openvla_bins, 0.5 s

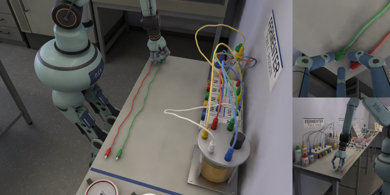R 72 -214 1273, 19 56 81, -96 -4 26, 32, tips 0 -24 147, 21 12 147, -21 12 147. Base. Camera 756, -1 -72 -69

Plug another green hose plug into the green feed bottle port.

128 130 130 128 128 128 53 128 130 128 127 127 128 130 127 128 128 128 128
